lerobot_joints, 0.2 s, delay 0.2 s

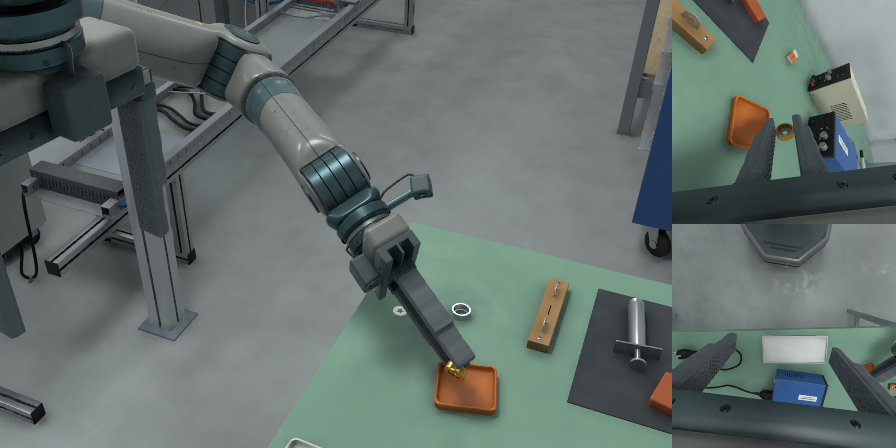R joints 119 9 -98 96 -62 84 -97, 519 55 334, 0 0 -100, 0 100 0, 128. L joints 19 61 -33 109 36 -27 -80, 688 376 61, 84 -31 -44, 30 -42 86, 24. Torso joints 691. Camera 931 -216 691, -46 67 -58, 83 56 -1
{"right_j1.pos": 119.4, "right_j2.pos": 9.4, "right_j3.pos": -98.4, "right_j4.pos": 96.1, "right_j5.pos": -61.5, "right_j6.pos": 84.3, "right_j7.pos": -96.9, "right_grip.pos": 100, "left_j1.pos": 18.6, "left_j2.pos": 61.3, "left_j3.pos": -33.2, "left_j4.pos": 108.6, "left_j5.pos": 36.3, "left_j6.pos": -27.0, "left_j7.pos": -79.6, "left_grip.pos": 19, "t1.pos": 691.2}

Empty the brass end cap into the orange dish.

{"right_j1.pos": 119.5, "right_j2.pos": 9.4, "right_j3.pos": -98.4, "right_j4.pos": 96.0, "right_j5.pos": -61.4, "right_j6.pos": 84.4, "right_j7.pos": -97.0, "right_grip.pos": 100, "left_j1.pos": 10.5, "left_j2.pos": 51.8, "left_j3.pos": -17.5, "left_j4.pos": 107.5, "left_j5.pos": 44.9, "left_j6.pos": -33.7, "left_j7.pos": -50.4, "left_grip.pos": 15, "t1.pos": 690.1}
